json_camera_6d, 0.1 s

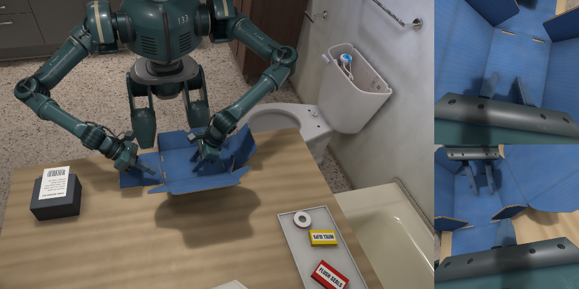R -212 86 1065, 75 51 42, 10 54 -84, 0. L -79 67 1138, -50 64 58, -22 -74 64, 36. Base. Camera 924, 4 -65 -75
{"right": {"position": [-0.212, 0.086, 1.065], "rotation": [0.650, -0.671, -0.358, 0.097, 0.539, -0.837], "gripper": 0.000}, "left": {"position": [-0.079, 0.067, 1.138], "rotation": [-0.841, -0.189, -0.508, -0.217, -0.741, 0.635], "gripper": 0.036}, "base": [0.000, 0.000, 0.000]}

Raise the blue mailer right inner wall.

{"right": {"position": [-0.223, 0.082, 1.065], "rotation": [0.715, -0.559, -0.421, 0.032, 0.627, -0.778], "gripper": 0.040}, "left": {"position": [-0.080, 0.076, 1.149], "rotation": [-0.846, -0.180, -0.501, -0.217, -0.743, 0.633], "gripper": 0.036}, "base": [0.000, 0.000, 0.000]}
